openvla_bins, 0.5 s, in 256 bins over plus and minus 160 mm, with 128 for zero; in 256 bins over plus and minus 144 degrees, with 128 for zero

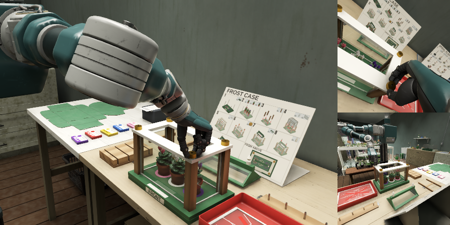R 63 109 823, -1 95 30, 82 -17 55, 18, tips 15 31 124, 24 65 125, 6 64 125, -10 40 64, -21 39 58. Base. Camera 565, 1 -95 -30

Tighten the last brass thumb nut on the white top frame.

129 127 130 128 174 143 5 129 137 124 127 123 126 128 124 126 128 128 125 128 128 125 128 128 128
